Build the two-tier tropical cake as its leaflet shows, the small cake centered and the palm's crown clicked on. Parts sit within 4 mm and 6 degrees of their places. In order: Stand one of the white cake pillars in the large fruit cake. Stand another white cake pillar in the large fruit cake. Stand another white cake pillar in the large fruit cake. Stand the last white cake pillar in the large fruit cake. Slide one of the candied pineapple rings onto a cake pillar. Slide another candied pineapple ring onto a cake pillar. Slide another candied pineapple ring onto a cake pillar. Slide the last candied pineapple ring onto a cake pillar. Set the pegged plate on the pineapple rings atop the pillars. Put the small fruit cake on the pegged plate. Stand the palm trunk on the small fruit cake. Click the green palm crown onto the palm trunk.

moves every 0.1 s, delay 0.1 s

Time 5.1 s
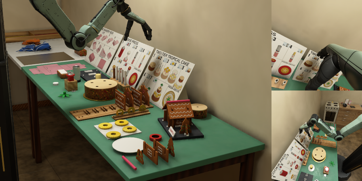C518 R505623875500600500597500523115t519487648i527625649m505626650r484626645e421617822

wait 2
Ri501500500m501500500r500488501
Ri502500500m502500500r500451492
Ri503500500m502500500r502430465
Rm502500500r503442438
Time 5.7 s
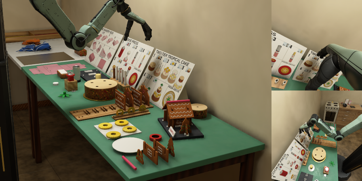C518 R505623875500600500597500523115t519487648i529625649m507626650r483574634e421617822

Rr503475446
Rr501496472
Rr500500492
Ri500499500
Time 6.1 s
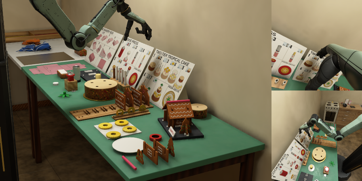C518 R505623875500600500597500523115t519487647i530625649m508626650r487548581e421617822

R497502502500501500500t500504501i500494501m500496500
R493506504500504500500t500507501i500491501m500493500
R489518507500507500500t500509501i500489500m500490500
R485533509500509500500t500510500i500490500m500490500
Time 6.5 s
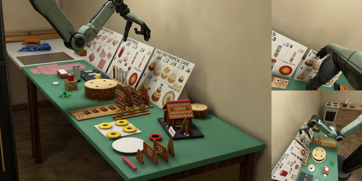C518 R502627877500600500598500517103t520494649i530615650m508619650r487548580e418618822

R483543510500511500500t500510500i500490500m500489500
R482547511500512500500t500510500i500490500m500489500
R482548511500512500500t500510500i500490500m500489500
R482548511500511499500t500511500i500490500m500490500
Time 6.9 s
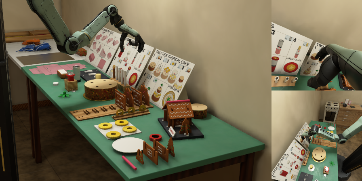C518 R494648882499600500600501499077t520507649i530601650m508604650r487548580e408623821

R483547510500511499500t500511500i500489500m500490500
R485544509500511500500t500510500i500489500m500489500
R489537507500509500500t500510500i500489500m500489500
R493528504500506500500t500509500i500489500m500489500
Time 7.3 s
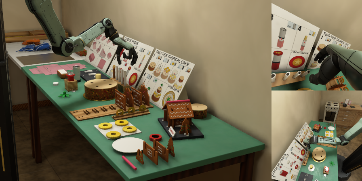C518 R488667886500600500599500483050t520520649i530587650m508590650r487548580e403625822

R497516501500504500500t500510500i500494500m500490500
R499505500t500509500i500496500m500495500
Rt500503500m500496500
Rt500504500
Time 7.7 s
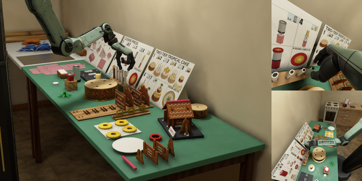C518 R487671886500600500598500480031t520530649i530580650m508581650r487548580e403625822

Rt500506499i500495499m500496499r500500499
R500506500t500503500i500497500m500497500r500501500
R500514500501500500500t500501500i500499500m500499500
R500519500t500504499i500499499m500498499r500500499
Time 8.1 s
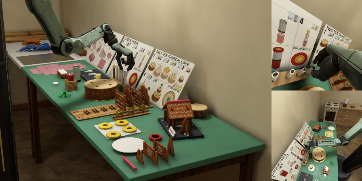C518 R487674886500600500598500480024t520534649i530577650m508578650r487549580e403625822

R500520500t500501500i501500500m500499500r500499500
R500517500t500504500i500497500m500496500
R500512500r500500501
R500507500t500504500i500496500m500496500
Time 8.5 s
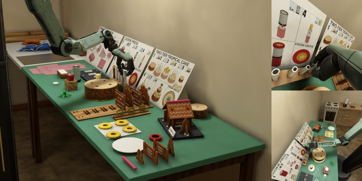C518 R487682886500600500598500480018t520538648i530575650m508574649r487548580e402625821

Rt499504500i500496500m500496500
Ri500496500m500496500
Rt500504500i500495500m500496500
Rt500504500i500496500m500496500
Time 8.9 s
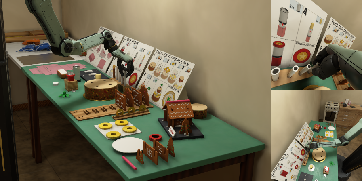C518 R487682887500600500598500480009t519542649i531570650m508570650r487548580e402625821

Rt500502500i500495500m500495500
Rt500501500i500499500m501500500
Rt501505498i500499499m500499499r500500499
Rt501510497i499498499m500498498r500500496
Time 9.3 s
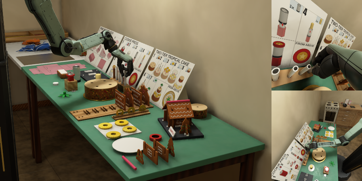C518 R487682887500600500598500480007t520542649i531568650m508569650r487548580e402625821

R500495500t501511497i499496499m499495498
R500486500t501509497i499495498r500500496
R500478500m500494498r500500497
R499474499i499495498r500500497
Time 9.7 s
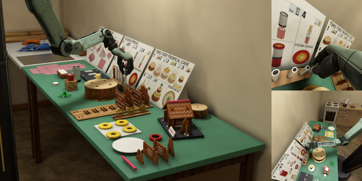C518 R487677887500600501598500480004t520544648i531567649m508568650r487548575e402625821

R496470497500500499500r500500497
R491468494499500497500t500509498i499496499r500501497
R482471488499501496500
R471477480499502496500r500501497
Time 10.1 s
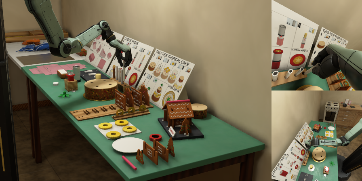C518 R483663884504600500598496479005t520544648i531567650m508568650r487549571e399627819

R464485474498502496500
R461493473498502496500
R461498473499502496500r500501498
R461500472498502496500
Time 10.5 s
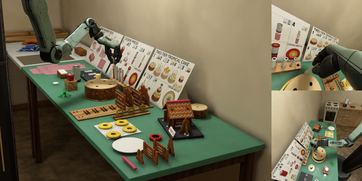C518 R466659872511599499597489477004t520544649i531567650m508568650r487550569e386633807

R461501472498502496500
R461501472498503496500
R463502473498503496500
R465504476498502497500
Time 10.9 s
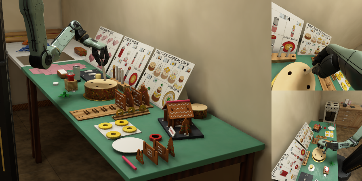C518 R449659860519598496595481474004t520544649i531567650m508568650r486551567e376636791

R474507482499501498500
R484511488499501498500
R492510494
hold
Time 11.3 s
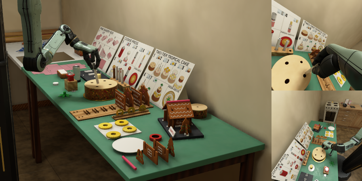C518 R441662854522597495594478473004t520544649i531567650m508568650r486551567e372636783

R500501500
hold
hold
R499503500499500499500
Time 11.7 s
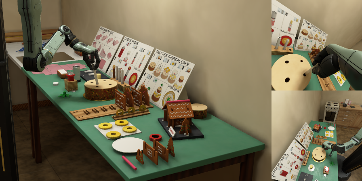C518 R441663854521598495594478473004t520544649i531567650m508568650r486551567e372636783

R499507500498500498500
R499508500498500498500
R499506501
R499503501
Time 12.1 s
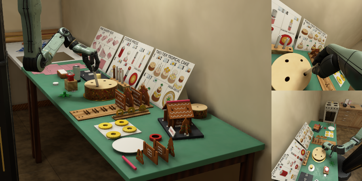C518 R441666854524597492593475473004t520544649i531567650m508568650r486551567e372636782

R498501500
R497501500
R496501501
R499501501500500502500
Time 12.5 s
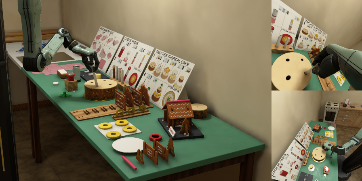C518 R439666854524597492593475473004t520544649i531567650m508568650r486551567e372636782

R503501499501500505500
R508502498502500507500
R511503497503500509500
R509502497502500508500
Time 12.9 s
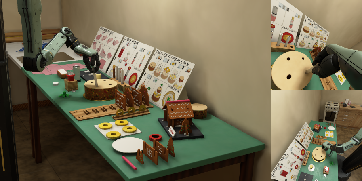C518 R442667854513599495595486473005t520544649i531567650m508568650r486551567e372636784

R504500499
hold
hold
R501501499
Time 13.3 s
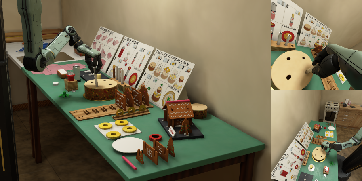C518 R443667854510599496596489473005t520544649i531567650m508568650r486551567e373636784

R505505498501500503500
R508510498502500506500
R507517498502500506500
R504522499501500504500
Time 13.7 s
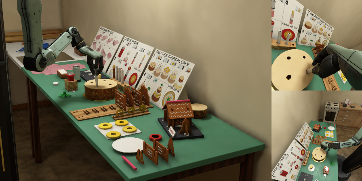C518 R445672853503600498596496472005t520544649i531567650m508568650r486551567e373636785

R502523499t500509497i499497499m499494497r500501500
R500520499
R499515500
R500509500
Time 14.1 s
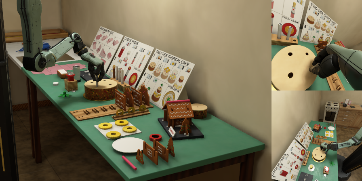C518 R445681853502600498596497472004t520544648i531567650m508568650r486552567e372636784

R501505500
hold
hold
hold
Rt500504499i500498500m500497499
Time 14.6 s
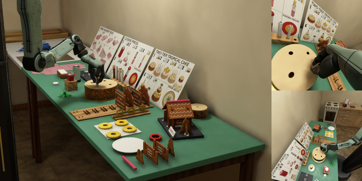C518 R446682853502600498596497472004t520544648i531567650m508568650r486552567e372636784

R500501500t501500500i500499500m500499500
Rt500499500i500501500m500501500
hold
Rt500500499i500502500m500501500
Rt500499500m500502500
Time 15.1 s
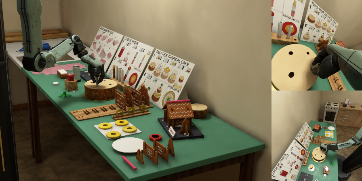C518 R446683853502600498596497472008t520542648i531569650m508569650r486552567e372636784

Rt500495500i500506500m500506500r500500501
Rt500491500i500511499m500510499r500498505
Ri500510500m500509500r500497508
Ri500505500m500505500r500497508
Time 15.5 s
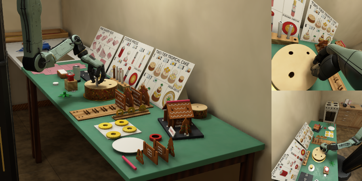C518 R446683853502600498596497472025t520534648i531579650m508578649r487549572e372636784

Rr500499506
R500495500r500500504
R500487500
R500480500
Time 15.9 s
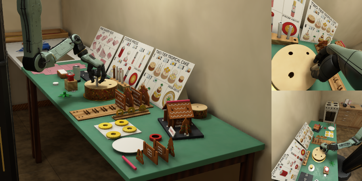C518 R446680853502600498596497472028t520533648i531580650m508580650r487548579e372636784

R500476500r500500501
R505475506
R514478517500499501500
R524485528
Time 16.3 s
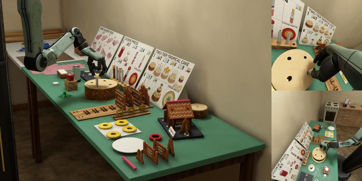C518 R448669856502600499596498473028t520533648i531580650m508580650r487548580e375636789

R531493537500498500500
R534498540501498500500
R534500540501498500500
R533500540501498500500
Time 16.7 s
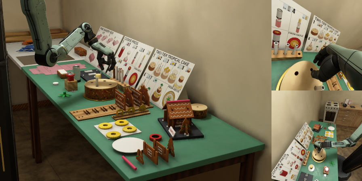C518 R463668873501600499597499476028t520533648i531580650m508580650r487548580e387633807

R533499539501498500500
R533500539501498500500
R531502537501498500500
R525505530501498500500
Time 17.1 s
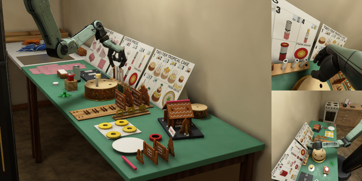C518 R478668890500600499598500478028t520533648i531580650m508580650r487548580e399625823

R516510519
R508510509501499499500
R502505503
hold
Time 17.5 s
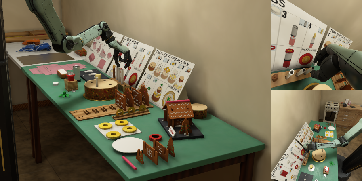C518 R483671896500600499598500480028t520533648i531580650m508580650r487548580e403622828

hold
hold
R500509500t500502500i500498500m500497500
R500518500501500500500i500499500m500499500r500500499
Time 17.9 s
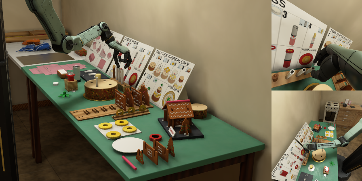C518 R482673896500600500598500480027t520533648i531579650m508579650r487548580e403622827

R500521500t500500501r500501500
R500519500t500502500i500497500m500497500r500500501
R500515500t500504500i500495500m500495500r500500501
R500511500t500505500
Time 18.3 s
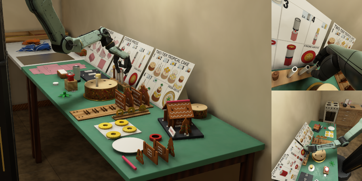C518 R482681896500600500598500480021t520536649i531576650m508576650r487548580e402623827

Rt499504500i500495500m500495500
Rt499504500i500495500m500495500
Rt500504500i500495500m500495500
Rt500504500i500495500m500495500
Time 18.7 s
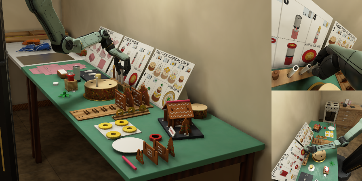C518 R482683896500600500598500480009t519541649i531570650m508570650r487548580e402623827

R500500500t500504500i500495500m500495500
Rt500499500i500494500m501500500
Rt500504499i499499499m500499499r500500499
Rt501508497i499499498m500498498r500500497
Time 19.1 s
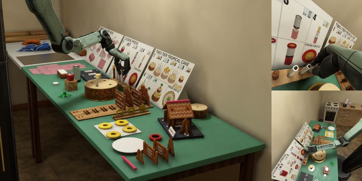C518 R482683896500600501598500480007t519541649i531566650m508568650r487549580e402623827

R500499500t501510497m500497498r500500496
R500491500t501508498i499497499r500500496
R500482500t501506498r500500496
R500476500m500496499r500500497
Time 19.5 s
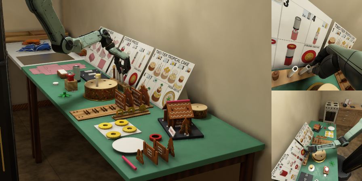C518 R482679896500600501598500480005t520544648i531568650m508568650r487549575e402623827

R499472499r500500497
R495469496500499502500t500507498r500501497
R488468491500498504500t500508498i499495499m499495498r500501497
R477473484501498505500t501509497i499495498r500501497
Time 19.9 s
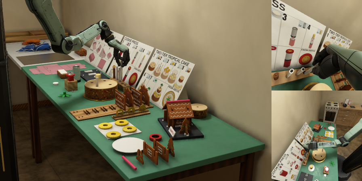C518 R480665894498600501598503482005t520543648i531567650m508568650r487549571e402624826

R467480478501498506500r500501497
R461489475500498507500
R459495474500498507500t501509498r500502498
R459499474500498507500
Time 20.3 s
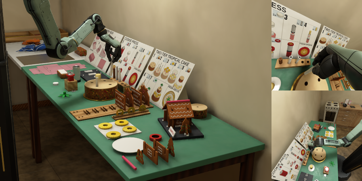C518 R463659884489599503598511485004t520544648i531567650m508567650r487551568e394629816

R460501474500498506500
R462503476500498506500
R466504478500498506500
R476508484500498505500
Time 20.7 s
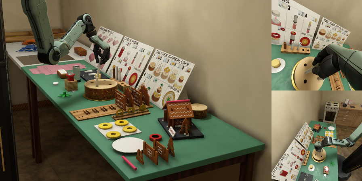C518 R446659873481598504597519488004t520544648i531567650m508567650r487552567e385634804

R486512491500499504500
R494509497
R499503499499500502500
hold
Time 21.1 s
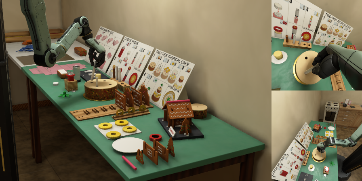C518 R442663871478597503597523489004t520544648i531567650m508567650r487552567e383635801

hold
R498505500498499498500
R497509501496499497500
R497508501
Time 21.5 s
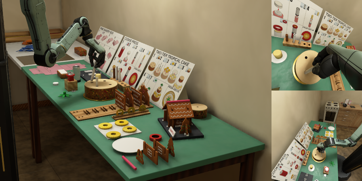C518 R441665871479598500597520489004t520544648i531567650m508567650r487552567e383635801

R500504500
R502502499
R503501499
R503501500
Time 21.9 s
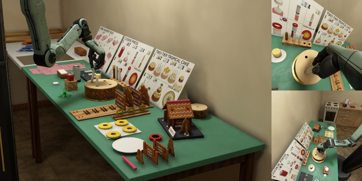C518 R442666871480598499597520489004t520544648i531567650m508567650r487552567e382635801

R503501500500500499500
R500501500499500497500t500509497
R495502500499500494500
R490503501499500491500
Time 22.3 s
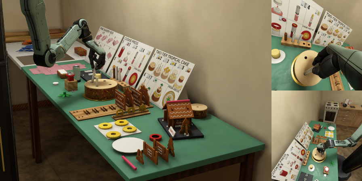C518 R442667871484599498598515489004t519544648i531567650m508567650r487552567e381635800

R488503501500500490500
R492502500500500494500
hold
hold
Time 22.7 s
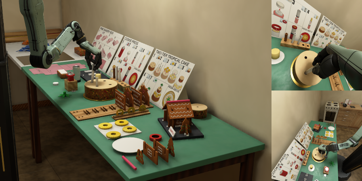C518 R439668871494600498599506489004t519544648i531567650m508567650r487552567e378635797

hold
R496506501499500497500
R491511501499500494500
R491518500500500494500
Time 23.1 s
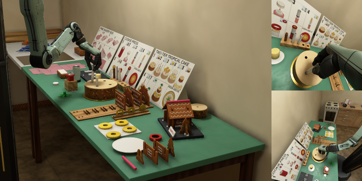C518 R437670871498600497599502489004t519544648i531567650m508567650r487552567e377636795

R495522501500500496500
R498523500500500498500
R500521500
R500515500
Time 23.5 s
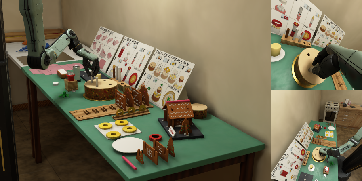C518 R436680872502600497599497488004t519544648i531567650m508567650r487552567e376636792

R500509500
R500505500
R500501500
hold
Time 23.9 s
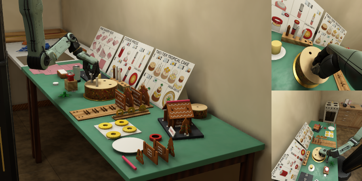C518 R436683872502600497599498488004t519544648i531567650m508567650r487552567e375636792

Rt500508498i500496499m500494497
Rt500506498i500497499m500496498
R500501500t500502499i500499499m500499499
Rt500500499i499501500m500501500
Rt500499500
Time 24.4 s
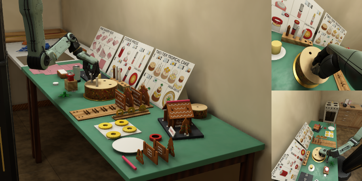C518 R436683872502600497599498489006t519543648i531567649m508568650r487552567e375636792

Ri500501500m500501500
Rt500499500i500501500m500501500
Rt500498500i500504500m500504500
Rt500494500i500509500m500509500r500498504
Rt500491500i500511500m500511500r500497507
Rt500494500i500507500m500507500r500497508
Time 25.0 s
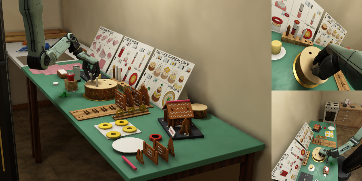C518 R436683872502600497599498489018t519538648i531575650m508575650r487551569e375636792

Rr500499507
R500497500r500500505
R500489500r500500503
R500481500r500500502
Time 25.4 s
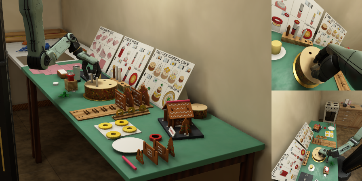C518 R436682872502600497599498488028t519533648i531579650m508580650r487549578e375636792

R500476500
R504475503
R514478511
R525483520
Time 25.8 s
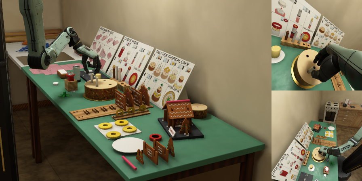C518 R438671873502600497599497489028t519533648i531579650m508580650r487549579e377636797

R533491528500500501500
R537497531501500501500
R539499531
R539499532
